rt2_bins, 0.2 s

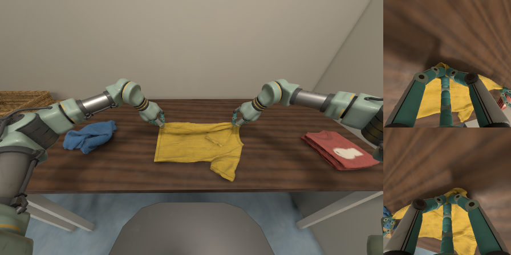R 635 -225 880, 33 35 -88, -78 -41 -46, 1, tips 0 -9 145, 8 5 147, -6 4 145. L 634 152 880, 33 -35 -88, 78 -42 46, 2, tips 0 6 147, 8 -7 147, -6 -8 145. Base. Head 0 40. Camera 111 0 1292, 76 0 -65, 0 -100 0

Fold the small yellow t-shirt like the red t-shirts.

0 156 128 128 126 111 125 181 128 128 128 128 128 128 128 128 128 156 128 128 130 111 131 176 128 128 128 128 128 128 128 128 128 128 128 128 128 128
